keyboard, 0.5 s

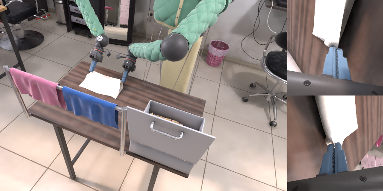R -260 859 1101, -26 67 -69, -24 -74 -63, 2. L -44 858 1019, -26 68 -69, 24 74 63, 2. Camera 1653, 7 69 72, 100 -10 0

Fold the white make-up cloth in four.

R> d3 f8 w10 k1 z2 L> d4 f8 w9 k1 z2
